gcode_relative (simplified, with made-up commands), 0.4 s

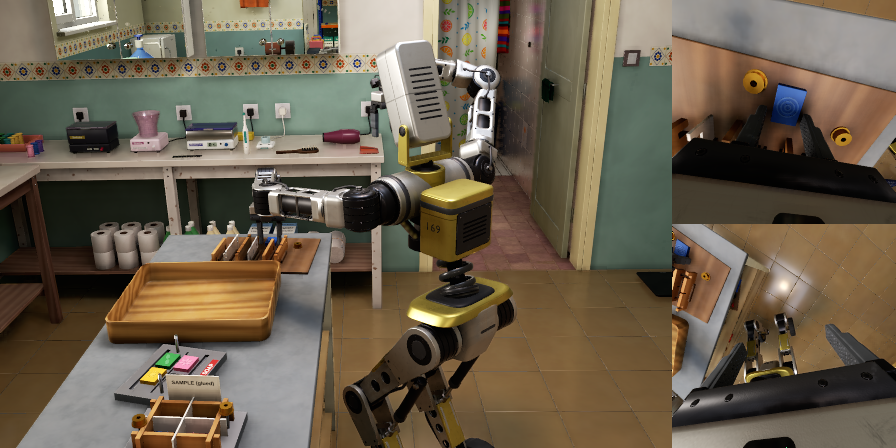R 356 -190 364, 0 0 -100, 0 -100 0, 110. L 580 125 25, 0 0 -100, -75 -66 0, 48. Base. Camera -1089 1286 831, 71 -61 -35, -66 -75 -3

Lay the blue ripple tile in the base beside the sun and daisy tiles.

T2 G91 G1 X0.0 Y0.0 Z0.0 A0.0 B0.0 C0.0 S29.1
